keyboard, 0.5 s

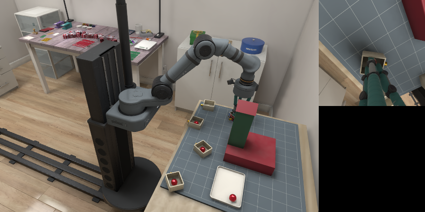R 421 760 926, 0 100 1, -22 1 -98, 20. Base. Camera 804, 0 61 79, 100 0 0

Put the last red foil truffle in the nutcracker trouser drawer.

> a19 r40 s11 q1 z16
